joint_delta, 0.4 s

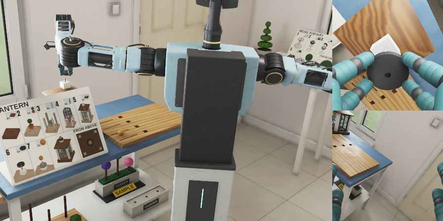R joints 27 79 -35 85 -14 70 147, 490 -313 317, 30 95 -12, 88 -22 43, 112, tips 19 -66 131, 19 66 131, -19 66 131, -19 -66 131. L joints 65 97 -56 81 -88 99 -6, 351 617 297, 0 0 -100, 99 16 0, 31, tips 19 23 130, 19 -23 131, -19 -26 131, -19 26 130. Torso joints 711. Base. Camera -1341 139 879, 91 1 -41, 3 -100 5

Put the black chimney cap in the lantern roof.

L488513483500508474489485t500488497i500518494m500519494r500482494 B500500500
